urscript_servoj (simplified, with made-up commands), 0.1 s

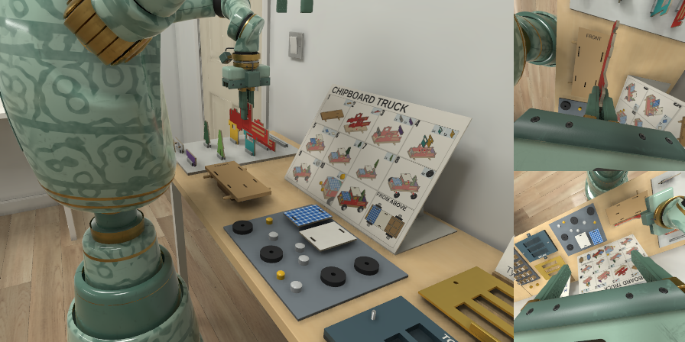R joints 135 38 -94 106 -98 125 -153, 383 -153 461, 0 0 -100, 0 100 0, 110. L joints 106 19 -104 120 120 -92 46, 345 38 207, 0 1 -100, 99 16 1, 3. Torso joints 357. Base. Camera 79 -873 450, 28 88 -39, 95 -31 0
right: servoj([2.3549, 0.6554, -1.6461, 1.8459, -1.7173, 2.1775, -2.6778])
right: rq_move(0)
left: servoj([1.8434, 0.3330, -1.8071, 2.0866, 2.1003, -1.6122, 0.8022])
left: rq_move(247)
set_torso([0.357])
set_base([0.000, 0.000, 0.0000])

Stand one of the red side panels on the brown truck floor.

right: servoj([2.3549, 0.6563, -1.6458, 1.8466, -1.7170, 2.1773, -2.6777])
left: servoj([1.7087, 0.3195, -1.8745, 2.0594, 1.9111, -1.5552, 0.8013])
left: rq_move(255)
set_base([0.000, 0.000, -0.0001])
